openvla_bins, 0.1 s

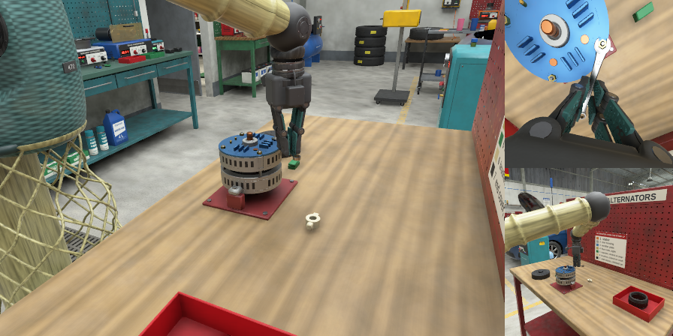R 77 -53 752, 5 90 42, 97 -15 21, 11. Camera 424, -4 -90 -42

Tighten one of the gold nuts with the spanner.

131 128 128 128 120 124 1
